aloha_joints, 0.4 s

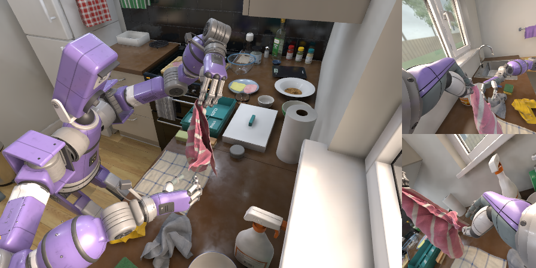R joints 107 71 -67 114 -70 27 -121, 539 -120 204, 0 95 -30, 100 0 0, 26, tips 15 27 124, 21 68 125, 4 68 125, -12 69 121. L joints 135 13 -34 49 100 -95 -7, 556 11 398, -17 -46 -87, -47 81 -34, 0, tips 13 -42 124, 21 -49 125, 5 -50 126, -13 -47 121. Torso joints 369. Base. Camera 723 -506 754, -24 71 -66, 96 29 -5
[2.359, 0.235, -0.596, 0.849, 1.739, -1.655, -0.118, 0.00, 0.013, -0.042, 0.124, 0.021, -0.049, 0.125, 0.005, -0.050, 0.126, -0.013, -0.047, 0.121, 1.870, 1.231, -1.168, 1.985, -1.216, 0.464, -2.120, 0.27, 0.015, 0.027, 0.124, 0.021, 0.068, 0.125, 0.004, 0.068, 0.125, -0.012, 0.069, 0.121, 0.369, 0.000, 0.000, 0.000]

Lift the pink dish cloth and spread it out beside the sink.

[2.359, 0.235, -0.596, 0.849, 1.739, -1.655, -0.118, 0.00, 0.021, -0.080, 0.102, 0.018, -0.025, 0.112, 0.005, -0.037, 0.119, -0.013, -0.047, 0.121, 1.895, 1.178, -1.220, 2.026, -1.387, 0.389, -1.925, 0.29, 0.015, 0.025, 0.124, 0.021, 0.068, 0.125, 0.004, 0.069, 0.125, -0.012, 0.069, 0.121, 0.369, 0.000, 0.000, 0.000]
